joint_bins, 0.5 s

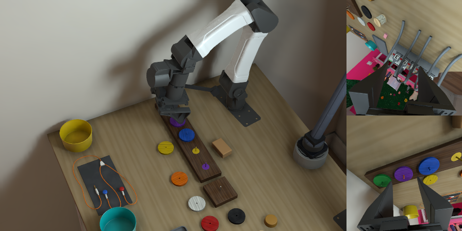R joints -8 -16 133 49 92 9, 269 -328 56, 24 -7 -97, 29 96 0, 62. L joints -32 -19 122 56 49 -24, 302 336 143, 58 -41 -71, 14 90 -41, 75. Camera 939 675 1433, -36 -55 -75, -84 55 0

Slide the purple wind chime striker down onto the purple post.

128 132 141 108 129 130 191 128 128 128 128 128 128 255
